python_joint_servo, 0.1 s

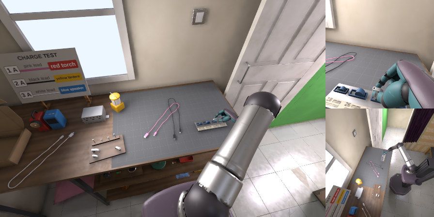R joints 54 70 -10 74 -93 -72 78, 502 -356 57, 33 55 -77, 94 -14 31, 0, tips 16 38 125, 16 57 125, 6 44 67, -10 42 59, -21 41 54. Torso joints 698. Base. Camera 18 131 803, 65 -17 -74, -26 -97 0
arm.servo_j([0.946, 1.226, -0.168, 1.287, -1.619, -1.252, 1.361])
arm.gripper.move(0.000)
arm.move_thumb(0.016, 0.038, 0.125)
arm.move_index(0.016, 0.057, 0.125)
arm.move_middle(0.006, 0.044, 0.067)
arm.move_ring(-0.010, 0.042, 0.059)
arm.move_little(-0.021, 0.041, 0.054)
torso.move(0.698)
base.move(0.000, 0.000, 0.000)

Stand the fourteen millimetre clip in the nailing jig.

arm.servo_j([0.941, 1.259, -0.173, 1.238, -1.641, -1.269, 1.353])
arm.move_thumb(0.016, 0.045, 0.123)
arm.move_index(0.016, 0.051, 0.123)
